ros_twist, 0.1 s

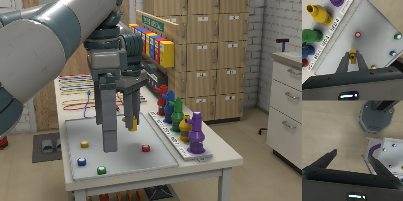R 445 -348 251, 0 0 -100, 0 100 0, 128. L 579 121 75, 0 0 -100, -68 -74 0, 29. Base. Camera 379 -1045 540, 21 93 -31, 97 -23 -1

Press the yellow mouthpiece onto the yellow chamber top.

right_twist: {linear: {x: 0.000, y: 0.000, z: 0.000}, angular: {x: 0.00, y: 0.00, z: 0.00}}
right_gripper: {position: 0.128}
left_twist: {linear: {x: 0.190, y: -0.046, z: 0.110}, angular: {x: 0.00, y: 0.01, z: 0.86}}
left_gripper: {position: 0.000}
cmd_vel: {linear: {x: 0.000, y: 0.000}, angular: {z: 0.00}}
